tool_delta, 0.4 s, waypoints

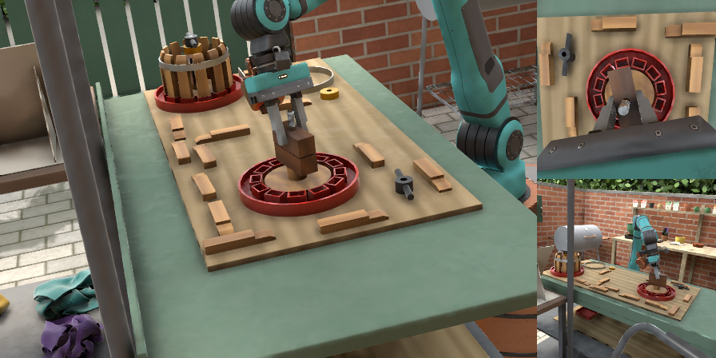R -28 591 1455, 15 94 -31, -89 -1 -46, 34. Base. Camera 711, -5 42 91, 99 12 0

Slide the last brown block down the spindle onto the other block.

R500500501500500500512
